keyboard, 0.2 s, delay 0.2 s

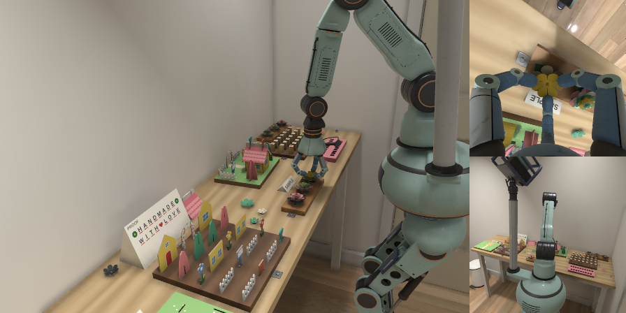R 241 574 1143, 0 100 0, -46 0 -89, 33, tips 0 -25 131, 21 12 132, -21 12 132. Base. Camera 616, -2 39 92, 100 5 0

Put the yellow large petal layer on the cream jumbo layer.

> r1 z3 thumb 0 -2 0 index 3 2 1 middle -3 2 1
